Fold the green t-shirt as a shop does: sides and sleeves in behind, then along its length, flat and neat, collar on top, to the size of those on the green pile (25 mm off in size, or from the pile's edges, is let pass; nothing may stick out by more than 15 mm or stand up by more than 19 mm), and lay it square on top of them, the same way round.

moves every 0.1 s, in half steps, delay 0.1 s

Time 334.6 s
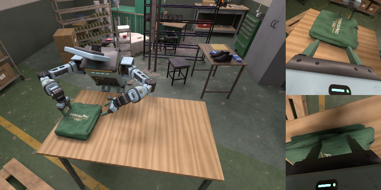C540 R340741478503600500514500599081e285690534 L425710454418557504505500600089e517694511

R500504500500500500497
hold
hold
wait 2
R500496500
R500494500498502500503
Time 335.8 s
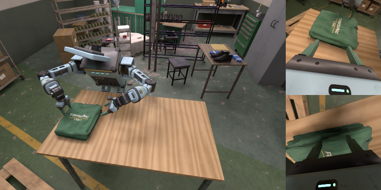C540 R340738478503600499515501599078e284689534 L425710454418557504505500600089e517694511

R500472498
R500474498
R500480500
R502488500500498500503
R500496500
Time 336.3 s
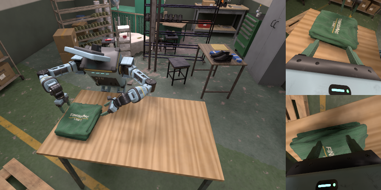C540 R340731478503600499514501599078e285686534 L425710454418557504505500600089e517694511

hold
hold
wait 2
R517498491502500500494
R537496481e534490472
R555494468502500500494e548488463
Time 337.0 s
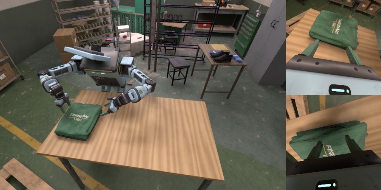C540 R343731476504600500514500599075e286686533 L425710454418557504505500600089e517694511

R567492455e565490454
R580496449500500500494e580492449
R586500446
R587500442498500500494
R587502442
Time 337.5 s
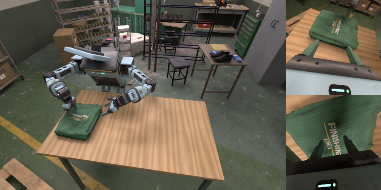C540 R363730463503600501514499599057e305684521 L425710454418557504505500600089e517694511

R582506445498500500495
R574512450
R556516462
R538518475
R520522486
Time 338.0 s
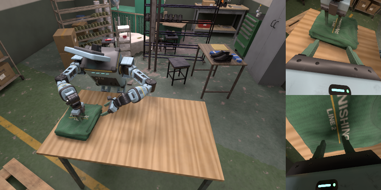C540 R383732451503600500514499599052e333685513 L425710454418557504505500600089e517694511

R509524492
R504524497
R500524500e498506498
R498524500e496506499
R500522500e496506501
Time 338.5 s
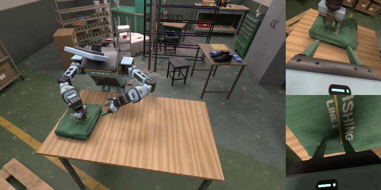C540 R385739449503600500514500599052e337688512 L425710454418557504505500600089e517694511

R500520500e498510500
R500516500
R500512500
hold
R500494500
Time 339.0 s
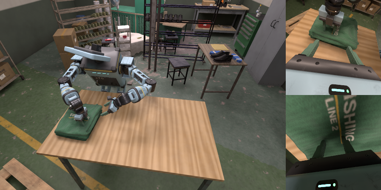C540 R385743449503600500514500599052e337690512 L425710454418557504505500600089e517694511

R500484500
R500474500
R500468500
R503464506
R508466513
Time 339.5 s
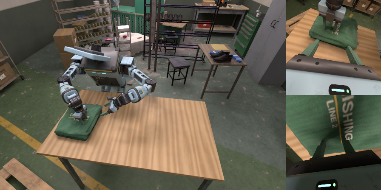C540 R385737450503600500514500599052e337688512 L425710454418557504505500600089e517694511

R517472527
R524482540
R515492530
hold
hold
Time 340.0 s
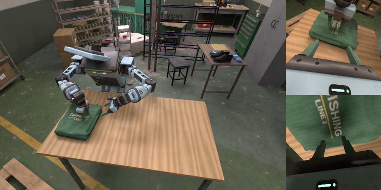C540 R389732457503600499514500599052e334685513 L425710454418557504505500600089e517694511

hold
R520498531502500498500e492492499
R540496562
R544498573
R543502568
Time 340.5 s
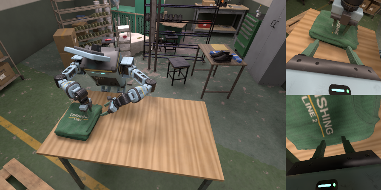C540 R394731465504600500514500599052e331684513 L425710454418557504505500600089e517694511

R532508553
R521512537
R512516522
R506522511
R501524504e502506498
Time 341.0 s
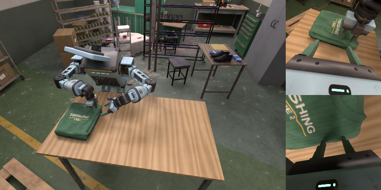C540 R401735476504600500514500599052e330686513 L425710454418557504505500600089e517694511

R498524500
R498522500
R498524500
R498520500
R498516500
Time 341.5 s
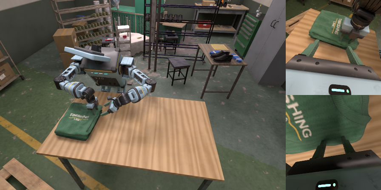C540 R400741476504600500514500599051e329689513 L425710454418557504505500600089e517694511

R498510500
hold
R500494500
R500484500
R500474500
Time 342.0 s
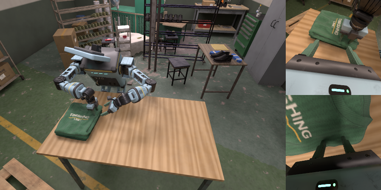C540 R400742476504600500514500599051e329690513 L425710454418557504505500600089e517694511

R500468500
R500464500
R500464500
R500470500
R498478500
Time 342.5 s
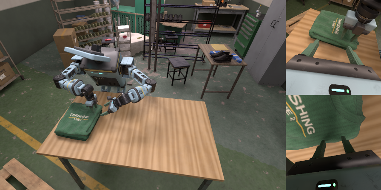C540 R400733477504600500514500599052e329686513 L425710454418557504505500600089e517694511

R500486500e500484502
hold
R500500500
hold
R498500498
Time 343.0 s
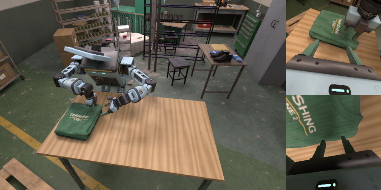C540 R400730477504600500514500599052e329683513 L425710454418557504505500600089e517694511

R490496500
R480490502500496498503
R468482504499492496500
R458476503499492496503
R446470504497488494500
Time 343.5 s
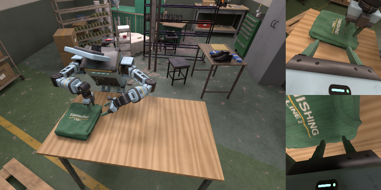C540 R395728477506600500510500600058e325682514 L425710454418557504505500600089e517694511

R434470506496484491504
R426476505496482489500
R424484506496480489504e420508533
R424492506494478487500e420508539
R422496506491478485505
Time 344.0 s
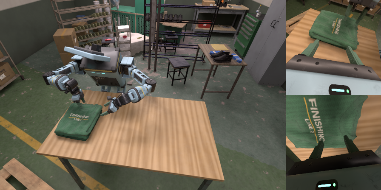C540 R376721478516599498494503600066e305683521 L425710454418557504505500600089e517694511

R421496504491478483500
R421498504489478482505
R425496503487480482500
R425498503487480482504
R427498503486480480500
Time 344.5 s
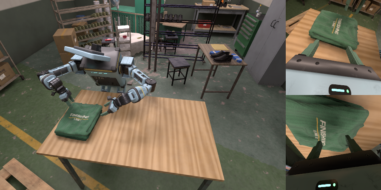C540 R354720479533594492475517595080e284689535 L425710454418557504505500600089e517694511

R429498502484480480504e448520560
R434500504483480483500e456516559
R438498503483482483504e462520558
R440498503480482481500e465518557
R441502502480484481504
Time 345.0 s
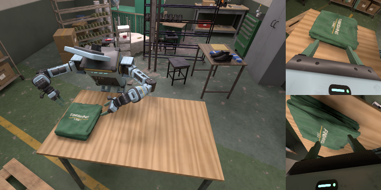C540 R336720480551585487462536585088e271695551 L425710454418557504505500600089e517693511

R443498500479484483500
R447500501477484484503
R452504503477486484500
R454508502477488484503
R453510500475488484500
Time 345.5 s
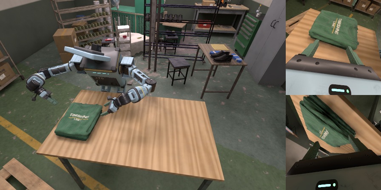C540 R321721481567571479459559569098e264700564 L425710454418557504505500600089e517694511

R453514500475488484500
R455518500475490484500
R460520501473492485505
R460522501473492485500
R462526501473492487500e496510523
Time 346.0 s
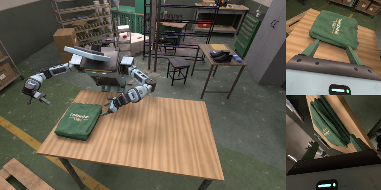C540 R309725481580553471464580548103e262705574 L425710454418557504505500600089e517694511

R464530500471494487500e497512519
R467530500471496487504e501524516
R469530499471498487500e504536511
R473530499474498488500e509544506
R480526500478496490500e516556501
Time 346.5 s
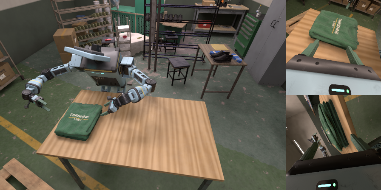C540 R299733481587533463474594523107e262711578 L425710454418557504505500600089e517694511

R486520500482498491500e524570498
R490518500487500494500e528572497
R492514499489500496500e526558495
R496508499e515532495
R498502500498500498500e506512499
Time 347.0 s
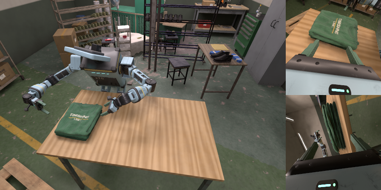C540 R296739481589522460480598509107e268728578 L425710454418557504505500600089e517694511

hold
hold
R504496499504500501500
R506490499507500503500e500498498
R508484499511500506500e501498496
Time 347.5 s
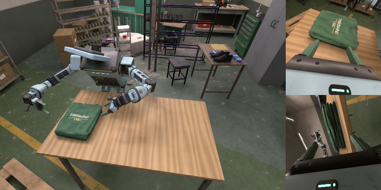C540 R296738481589522460480597510107e268729578 L425710454418557504505500600089e517694511

R512480498516500507500e499492494
R516474497518502509500e493482493
R518470497522504508500e489472494
R520468496524504510500
R522468496524504512497
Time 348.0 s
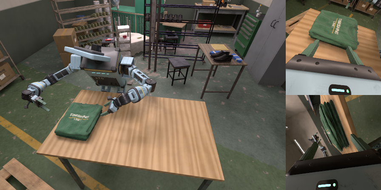C540 R300731480586535464473593527107e267725576 L425710454418557504505500600089e517694511

R524470496524504512500
R524470496522504510500
R524472496522506510500
R526474495524506512500
R526474495524508512500
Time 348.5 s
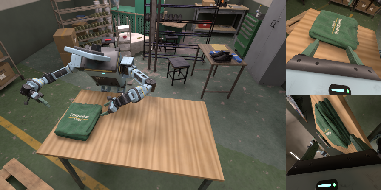C540 R307723479579553470465580548104e266718571 L425710454418557504505500600089e517694511

R526476495523508512497
R525478493521508513500
R527478493523510512500
R528482495523510512500
R528484495521510513496
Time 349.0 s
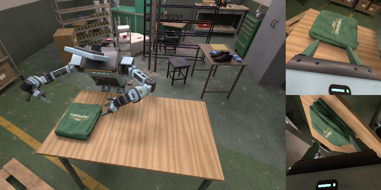C540 R314716478569568476461563567101e268712562 L425710454418557504505500600089e517694511

R529486493521512513500
R529486493519512513500
R529490493519512515500
R529492493519514515496
R531494490519514513500
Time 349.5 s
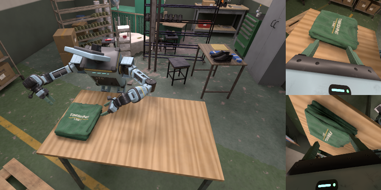C540 R321713476559579483462546581097e272707552 L425710454418557504505500600089e517694511

R531496490517514513500
R532496488517516515500e522476466
R532496486517516515495
R531496482515516516500
R531498482513516514500
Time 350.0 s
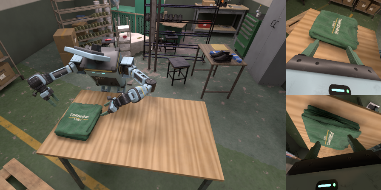C540 R331712473543590490471525593088e278701541 L425710454418557504505500600089e517694511

R520498488508510509500
hold
hold
hold
R515500491505508505497
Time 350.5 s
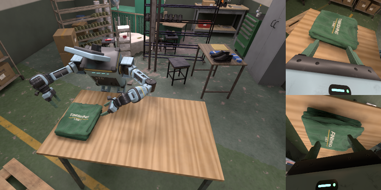C540 R334711471537592491476519595088e283699536 L425710454418557504505500600089e517694511

R529498481512516512494e531474470
R536496475513518514500e535456467
R536496475511518516496e537452469
R536498475511520516500e545464468
R536498473509520515496e549466467
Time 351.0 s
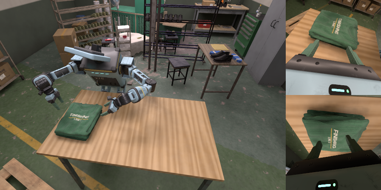C540 R342711465525597496489507599078e290691529 L425711454418557504505500600089e517694511

R535498471507520515500e550466471
R534500474507518515500
R530500476504516513500e550474475
R525500481504514511496e538470485
R518500485501510508500
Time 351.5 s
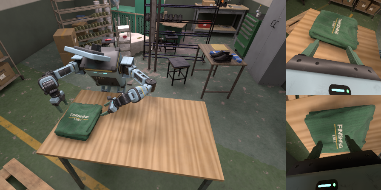C540 R351710458511599499506501600069e304683521 L425710454418557504505500600089e517694511

R512502490501506504500
R505498495500504502500
R502500500
hold
hold
R507506495501502504500
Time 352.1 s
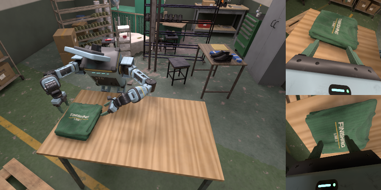C540 R353710456507600499511500599070e309679519 L425710454418557504505500600089e517694511

R518514489501506508496
R532524484
R541532478500502502496
R548538473
R552540470498500500497
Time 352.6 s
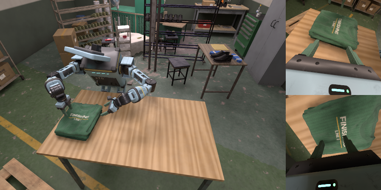C540 R361716452504600500513499599061e317681516 L425710454418557504505500600089e517694511

R554542470
R554542470500500500496
R554542470
R552542472500500500497
R542540476
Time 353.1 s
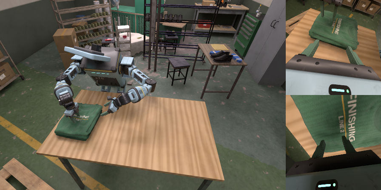C540 R376728444504600500513499599051e336685512 L425710454418557504505500600089e517694511

R530534485498500500500
R515526491
R503518495
R500518498
R500522500
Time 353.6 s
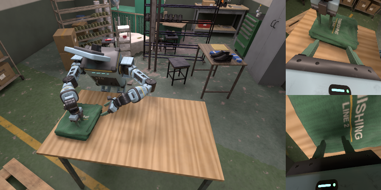C540 R381735441504600499513500599051e349688512 L425710454418557504505500600089e517694511

R500526500
R500526500
R500524500
R502520500500500500497
R502518500
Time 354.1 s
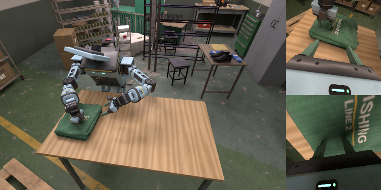C540 R381742441504600499513500599050e348692512 L425710454418557504505500600089e517694511

R502514500
R500508500
hold
R500494500
R500486500
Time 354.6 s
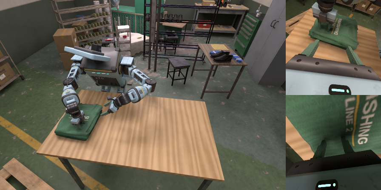C540 R381744441504600499513500599048e348693512 L425710454418557504505500600089e517694511

R500474500
R500466500
R500464500
R502466500
R500480500
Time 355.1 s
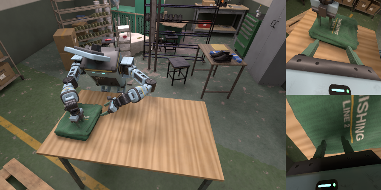C540 R381736441504600499513500599048e349690512 L425710454418557504505500600089e517694511

hold
hold
hold
R491498497500500500497
R481496497500502500500
R465496496500502500496e469492497
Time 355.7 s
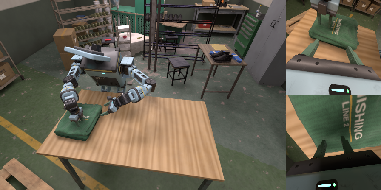C540 R381734441504600500513500599045e349688512 L425710454418557504505500600089e517694511

R454496494
R448496493500500500495
R448498493
R444500494500500500494
R444504494
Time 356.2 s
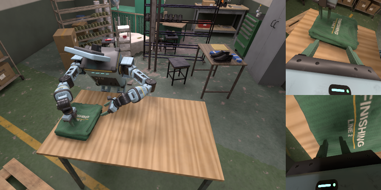C540 R369733439504600499514500599036e341687512 L425710454418557504505500600089e517694511

R448506493500500500496
R452508492500500500494
R462506495
R475506496
R489512498
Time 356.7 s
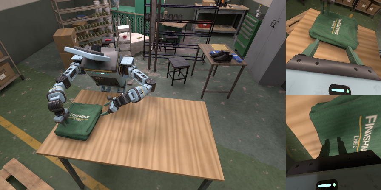C540 R355735438504600500514500599024e334688512 L425710454418557504505500600089e517694511

R496522501
R500526500
R500524500
R500524500
R500522500
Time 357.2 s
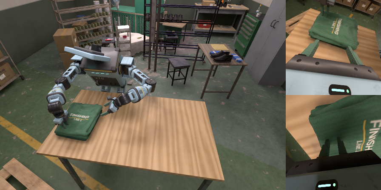C540 R354740437504600500514500599024e332691512 L425710454418557504505500600089e517694511

R500518500
R500512500
R500508500
hold
R500494500
